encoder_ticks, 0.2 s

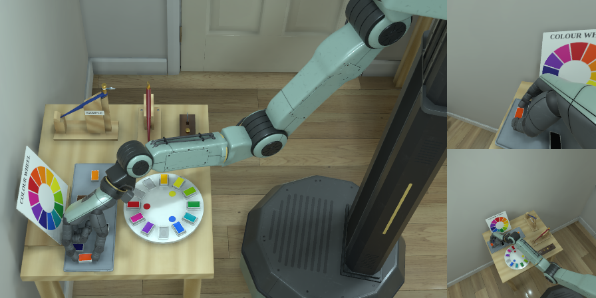R joints -33 31 75 18 -58 30, 651 495 22, -14 61 -78, 97 23 -1, 14, tips 20 32 149, 21 79 150, 8 53 87, -13 48 77. Torso joints 550. Camera 279 1141 1460, 6 -58 -81, -98 -18 6
1676,2399,2899,2258,1393,2391,14,20,32,149,21,79,150,8,53,87,-13,48,77,550

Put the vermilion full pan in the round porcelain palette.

1675,2401,2914,2255,1378,2397,0,20,38,148,21,74,149,8,53,83,-13,48,74,550
